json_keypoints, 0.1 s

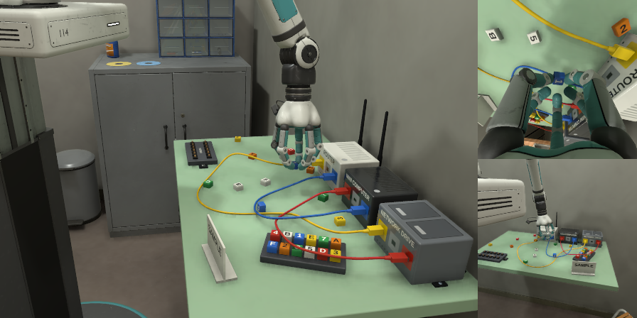R 588 177 76, 6 -17 -98, 96 -26 10, 26, tips 0 -22 146, 24 -3 146, 12 16 144, -12 17 144, -19 -6 144. Base. Camera 658 -753 472, -20 90 -39, 97 23 1
{"arm": {"points": [580.7, 196.9, 194.4, 565.7, 182.9, 74.0, 609.8, 171.1, 78.6], "thumb": [0.0, -22.2, 146.1], "index": [24.4, -3.2, 146.3], "middle": [11.8, 16.0, 144.3], "ring": [-12.3, 16.6, 144.4], "little": [-18.6, -5.9, 144.4]}, "base": [0.0, 0.0, 0.000]}

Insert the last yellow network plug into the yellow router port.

{"arm": {"points": [579.8, 200.0, 196.0, 562.3, 183.7, 76.4, 605.9, 184.2, 77.9], "thumb": [0.0, -19.3, 145.0], "index": [18.5, -6.1, 144.7], "middle": [11.6, 16.0, 144.5], "ring": [-12.1, 16.8, 144.5], "little": [-18.9, -6.1, 144.6]}, "base": [0.2, 0.1, 0.000]}
